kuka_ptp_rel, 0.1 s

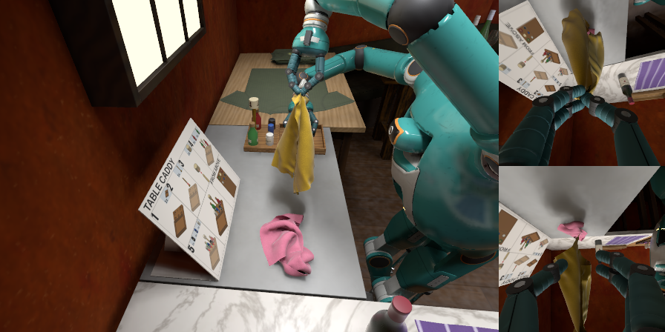R joints 53 80 -46 108 142 -53 -166, 426 -156 181, -1 89 -46, -100 -1 0, 40, tips 0 -29 145, 12 28 147, -12 28 146. L joints 149 25 -101 70 -61 109 -137, 447 11 413, 18 49 -85, -93 36 0, 0, tips 0 7 145, 12 -3 147, -12 -3 146. Torso joints 462. Base. Camera 484 718 711, 11 -78 -61, -99 -11 -4

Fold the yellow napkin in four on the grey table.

R: GRIP(39.8)
